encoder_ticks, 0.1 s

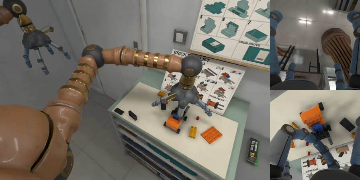R joints 15 90 90 114 90 90 84, 280 -743 141, 0 0 -100, 84 -55 0, 0, tips 0 -11 159, 138 0 164, 0 8 158, -140 0 162. L joints 3 104 -85 64 -80 101 -28, 745 -119 335, 0 0 -100, 0 -100 0, 195, tips 0 110 179, 110 0 179, 0 -110 179, -110 0 179. Torso joints 307. Base. Camera -73 -448 748, 69 -14 -71, -29 -95 -9
2216,3078,3073,3348,3069,3071,3005,0,0,-11,159,138,0,164,0,8,158,-140,0,162,2081,3232,1082,2771,1142,3193,1732,195,0,110,179,110,0,179,0,-110,179,-110,0,179,307,0,0,2048

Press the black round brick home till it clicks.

2226,3060,3098,3312,3094,3055,3030,8,0,-14,163,147,0,157,0,14,163,-146,0,157,2082,3232,1083,2773,1142,3193,1733,195,0,110,179,110,0,179,0,-110,179,-110,0,179,307,0,0,2048
